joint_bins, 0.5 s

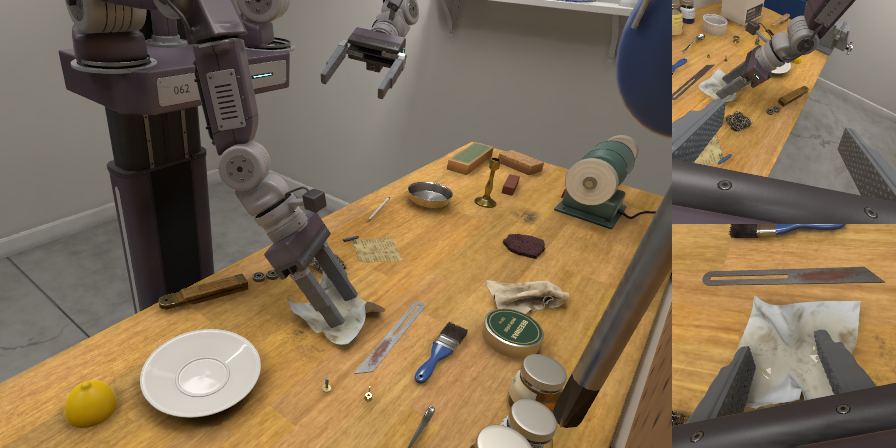R joints 4 73 89 138 23 19, 603 -160 918, 58 22 -79, 35 -94 0, 59. L joints 32 35 124 64 72 26, 382 124 1180, 21 -87 -44, -96 -27 8, 110. Torso joints 835. Camera 949 -641 1395, -53 69 -49, 77 63 6

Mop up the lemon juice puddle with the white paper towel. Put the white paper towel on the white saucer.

118 131 119 133 121 133 138 128 128 127 128 128 128 255 128
